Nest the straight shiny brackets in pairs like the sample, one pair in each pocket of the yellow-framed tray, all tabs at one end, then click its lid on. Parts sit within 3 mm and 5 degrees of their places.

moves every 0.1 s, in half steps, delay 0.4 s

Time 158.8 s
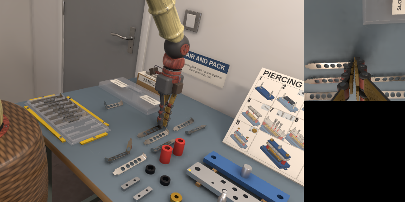C524 R528608457500600500568500574000e470463414

R490444498
R476432496
R448444494
R418468491
R400486491
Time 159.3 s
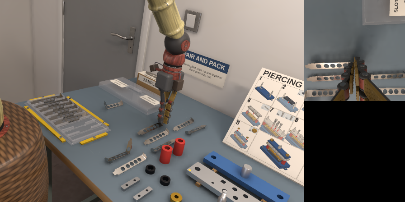C524 R528604457500600501568499574000e469461413

R394494493
R390498491
R390498489
R390498489
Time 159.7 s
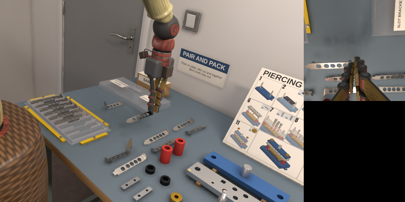C524 R515595456501600501568499574000e459452408

R392500489
R396510489
R402524489
R428530493
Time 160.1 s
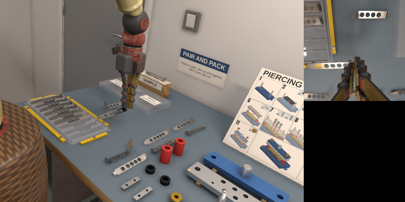C524 R491595455501600500568499574000e445446405

R456526494500498502500
R480516496
hold
hold
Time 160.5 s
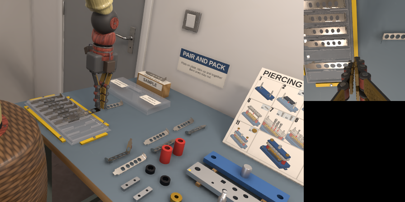C524 R469598453501600500568499574000e435443404

hold
hold
hold
hold
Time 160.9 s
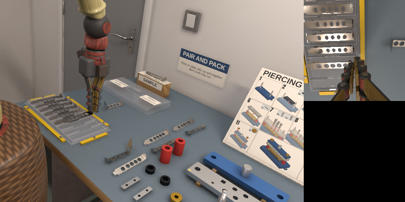C524 R465601453500600500567500574000e434444405

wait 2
R502508498502500500500
R500518498504500498500
R500522496
R500518496
